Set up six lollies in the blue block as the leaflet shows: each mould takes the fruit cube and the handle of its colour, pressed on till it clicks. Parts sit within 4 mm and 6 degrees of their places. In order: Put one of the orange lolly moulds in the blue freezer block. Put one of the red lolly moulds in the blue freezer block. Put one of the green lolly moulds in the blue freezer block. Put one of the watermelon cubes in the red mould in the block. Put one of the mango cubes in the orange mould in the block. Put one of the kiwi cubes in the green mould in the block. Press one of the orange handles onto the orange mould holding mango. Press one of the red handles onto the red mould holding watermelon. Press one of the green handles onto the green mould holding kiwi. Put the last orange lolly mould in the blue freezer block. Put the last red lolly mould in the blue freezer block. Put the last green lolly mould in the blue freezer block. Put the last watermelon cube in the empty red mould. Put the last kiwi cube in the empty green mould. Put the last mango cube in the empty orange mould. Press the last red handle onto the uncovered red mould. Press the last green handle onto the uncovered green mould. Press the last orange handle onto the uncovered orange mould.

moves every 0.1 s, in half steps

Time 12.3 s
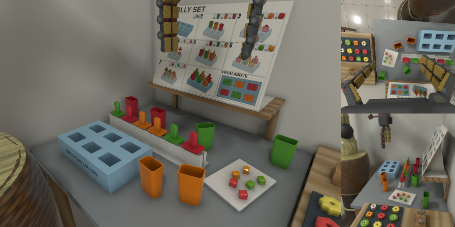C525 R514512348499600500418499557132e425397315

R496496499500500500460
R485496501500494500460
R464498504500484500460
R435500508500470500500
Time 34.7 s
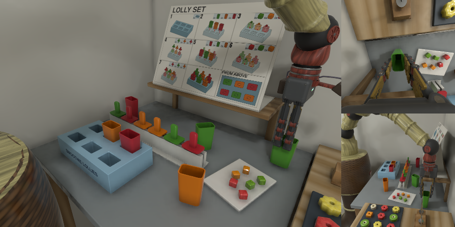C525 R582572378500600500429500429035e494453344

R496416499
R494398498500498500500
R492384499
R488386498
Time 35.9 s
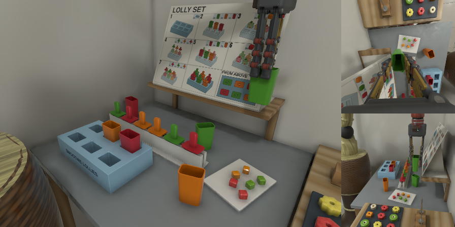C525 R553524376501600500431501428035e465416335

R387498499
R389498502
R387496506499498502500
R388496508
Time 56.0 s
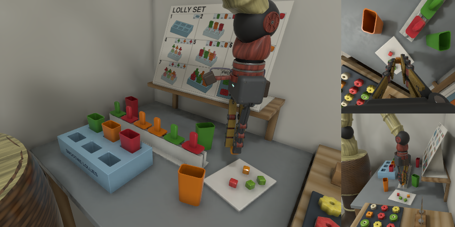C525 R539566363500600501504499600016e469425334

R435422521499520502500
R420438526500520500500
R408458530500522500500
R403474533499522502500
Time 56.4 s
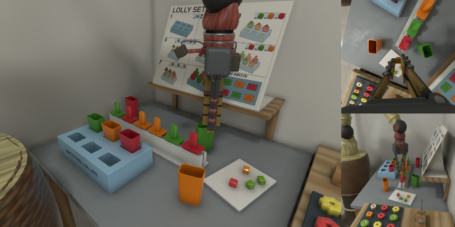C525 R523554369501600500519499598016e454414333

R399488531499522502500
R399496531499522502500
R398498533501522503500
R398498533501522503500
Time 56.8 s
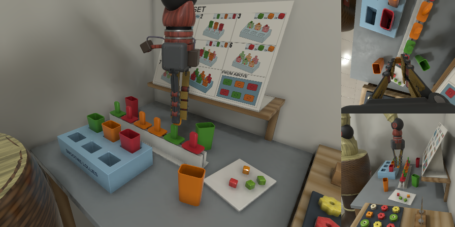C525 R502554376500600500535500594016e442409334

R398498533502522501500
R398498533502522501500
R399496531501522503500
R399498531501522503500
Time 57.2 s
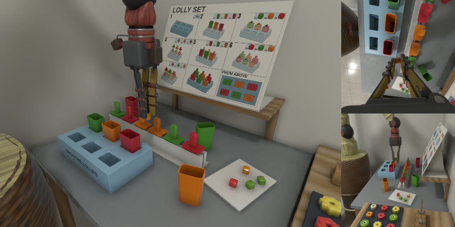C525 R481553383501600500549500587016e431406333

R399502531501520503500
R401508532501520503500
R408516530501518503500
R418524527501516503500
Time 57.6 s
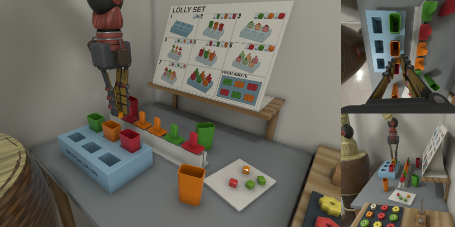C525 R460556390501600500561500579016e423405334

R444528518501512503500
R472528507
R490516498501502503500
hold
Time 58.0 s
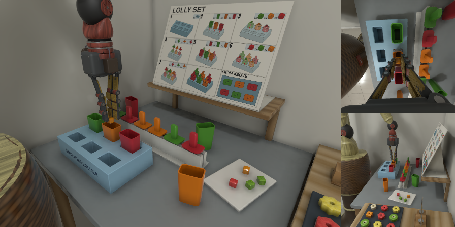C525 R455561392500600500564500577016e422407338

R501496498
hold
hold
hold
R501498496
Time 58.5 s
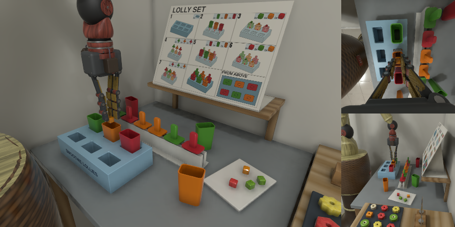C525 R455561392500600500564500577016e422407338

hold
R501498496
hold
hold
R501512496
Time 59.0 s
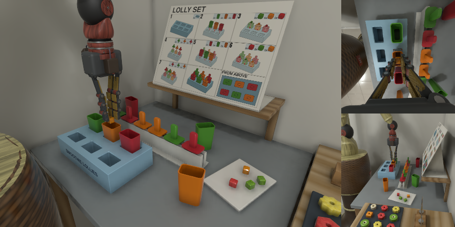C525 R455561392500600500564500577016e422407338

R502524494500500500507
R502520494
hold
hold
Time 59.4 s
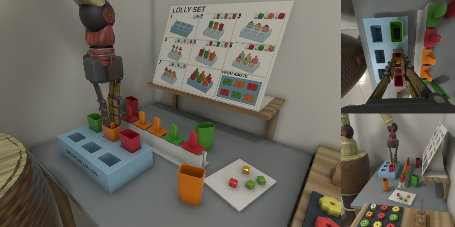C525 R455565391500600500564500577017e424409341

hold
R501498498
hold
hold
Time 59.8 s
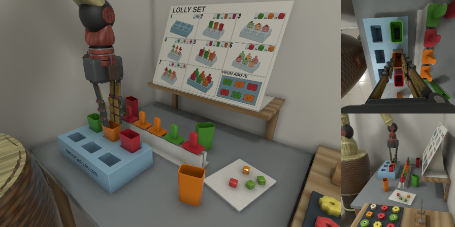C525 R455565391500600500564500577023e424409341

hold
hold
R511476493500504500503
R526460488500508500500
R557456478502512501500
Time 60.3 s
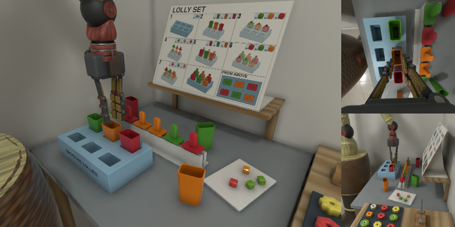C525 R458561391500600500566500575023e423407338

R584468467500516500500
R602478465500520500500
R605490462498522499500
R605496462499524497500
